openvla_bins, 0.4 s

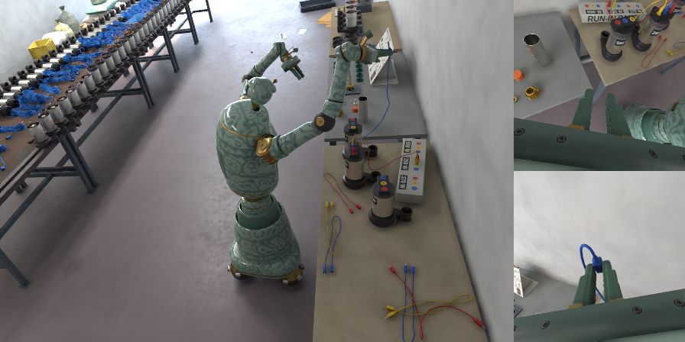R 555 -504 1698, 93 -12 35, 35 53 -77, 12. L 258 -555 2348, 61 79 0, -68 53 -50, 19. Base. Camera 1428, -17 -78 -61

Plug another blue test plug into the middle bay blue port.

160 192 168 121 116 134 0 128 128 128 128 128 128 45 128 128 128
